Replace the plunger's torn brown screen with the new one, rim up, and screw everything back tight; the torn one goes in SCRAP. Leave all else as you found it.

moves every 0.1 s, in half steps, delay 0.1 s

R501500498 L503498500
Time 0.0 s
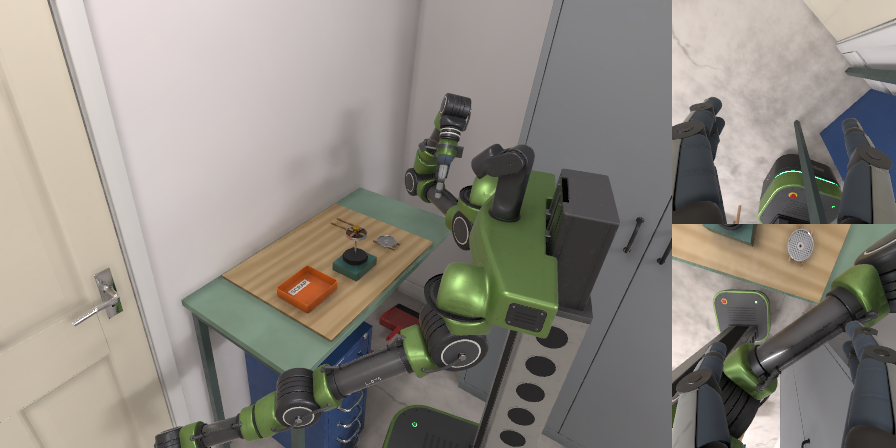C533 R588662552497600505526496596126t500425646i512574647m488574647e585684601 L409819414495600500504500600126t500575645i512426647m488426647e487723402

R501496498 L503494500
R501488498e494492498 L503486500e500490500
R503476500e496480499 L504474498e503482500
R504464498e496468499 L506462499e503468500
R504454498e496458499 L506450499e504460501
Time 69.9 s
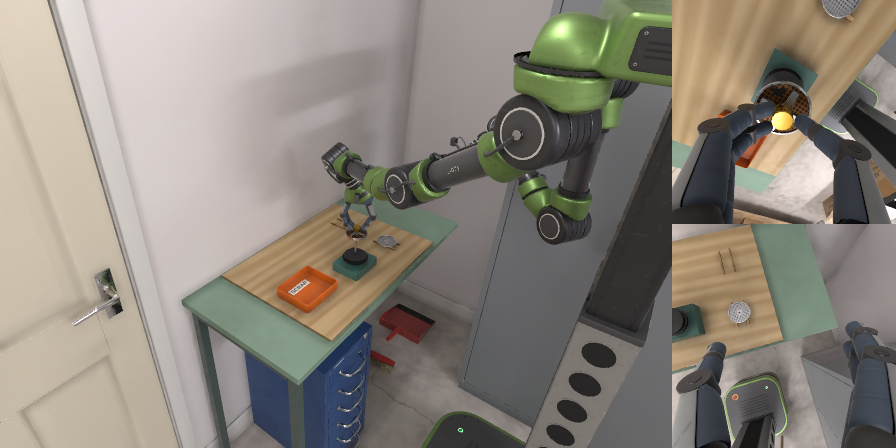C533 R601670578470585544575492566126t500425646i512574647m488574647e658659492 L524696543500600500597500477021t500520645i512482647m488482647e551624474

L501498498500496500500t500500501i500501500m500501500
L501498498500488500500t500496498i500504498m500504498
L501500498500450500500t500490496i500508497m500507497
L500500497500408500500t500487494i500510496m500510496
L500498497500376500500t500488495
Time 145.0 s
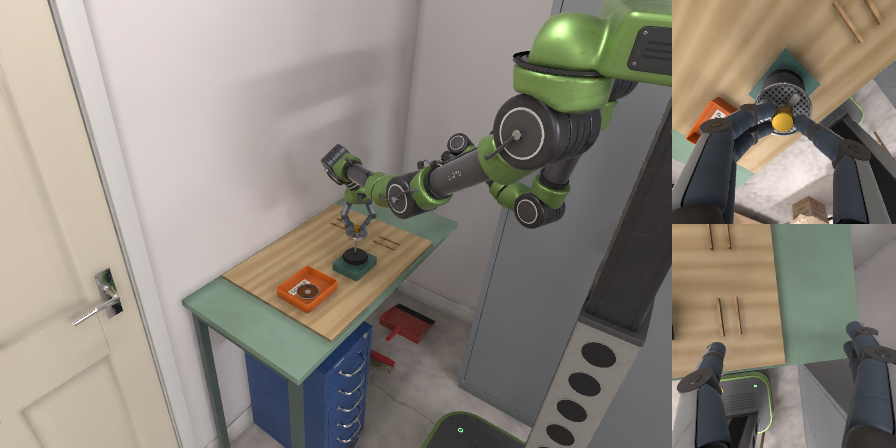C533 R584698592474591533562489578126t500425645i512574647m488574646e649658511 L524696544499600499600501509020t500520645i512483646m488482647e552628471

L501498496503362500500
L501498498503360500500i500498500m500498500
L501498498503360500500
L501498498500360500500
L500500497500362500500i500499500
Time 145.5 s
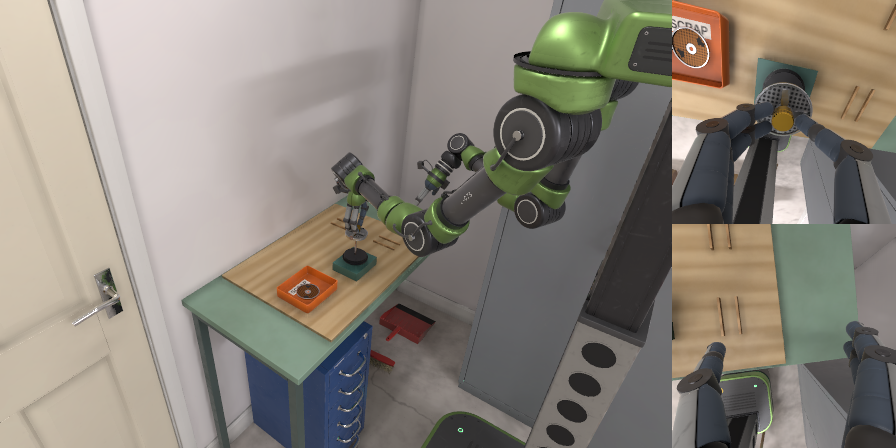C533 R584698592474591533562489578126t500425645i512574647m488574646e649658511 L524696544500600499542501591024t500521645i512480646m488479647e561643456

L498498499502368501500t500501501
L500498500504408501500
L500498500504452501500
hold
hold
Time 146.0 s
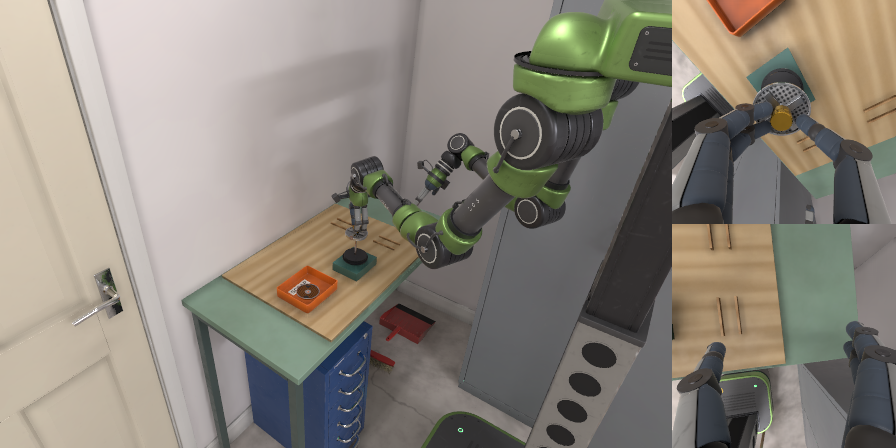C533 R584698592474591533562489578126t500425645i512574647m488574646e649658511 L524696544500600501472499596026t500522646i512479646m488479647e568648450

hold
L502498497
hold
Lt500494500i500505500m500505500
L501498496500498500500
Lt500494500i500505500m500505500
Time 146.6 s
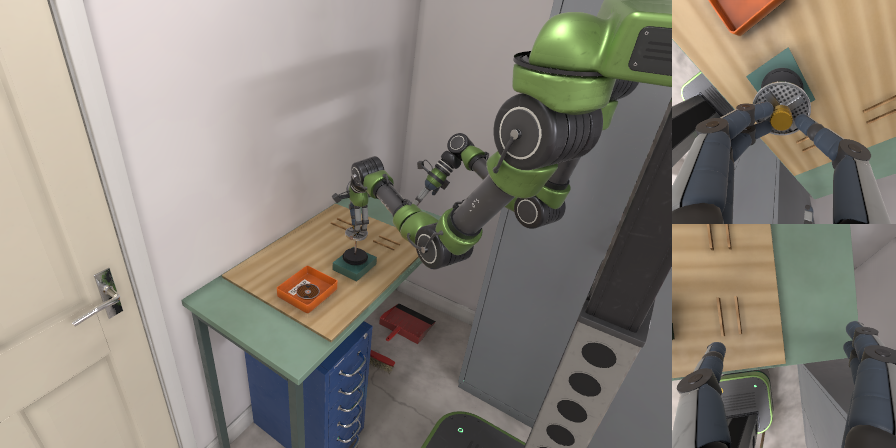C533 R584698592474591533562489578126t500425645i512574647m488574646e649658511 L524696544500600501472499596021t500520646i512481647m488481647e568648450

Lt500499500i500501500m500501500
L500498497500502500500t500494498i500504499m500504499
L500500497500504500500t500489495i500507497m500508497
L501500498500530500500t500486494i500510496m500510496
L502498497500572500500m500510496
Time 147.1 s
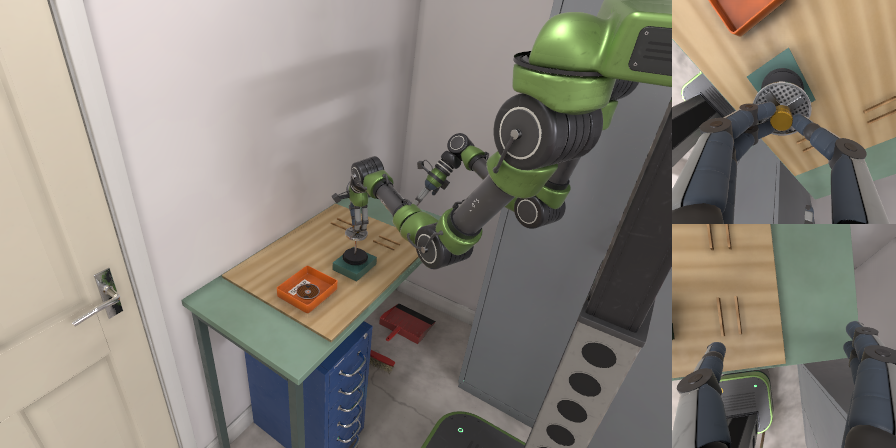C533 R584698592474591533562489578126t500425645i512574647m488574646e649658511 L524696544500600500473500596016t500516645i512483646m488483647e568648450

L502498497500610500500i500511496m500511496
L502498497500630500500
L501498498500638500500
L501498498501638498500
L502498497501638498500
